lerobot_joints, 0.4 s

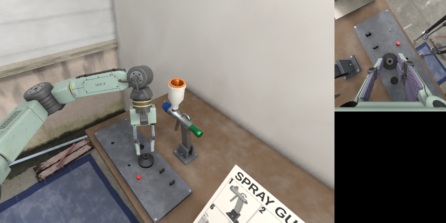R joints -59 87 72 101 -115 -100 -112, 673 -3 917, -18 -39 -90, -90 43 0, 36. Torso joints 615. Base. Camera 479 -380 1466, 45 60 -67, 83 -56 5
{"j1.pos": -59.4, "j2.pos": 87.0, "j3.pos": 71.9, "j4.pos": 101.3, "j5.pos": -115.1, "j6.pos": -99.6, "j7.pos": -112.3, "grip.pos": 30, "t1.pos": 615.3, "forward.pos": 0.0, "left.pos": 0.0, "turn_left.pos": 0.0}

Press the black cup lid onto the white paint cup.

{"j1.pos": -59.4, "j2.pos": 86.1, "j3.pos": 72.7, "j4.pos": 102.0, "j5.pos": -114.0, "j6.pos": -99.0, "j7.pos": -112.4, "grip.pos": 30, "t1.pos": 615.2, "forward.pos": 0.0, "left.pos": 0.0, "turn_left.pos": 0.0}
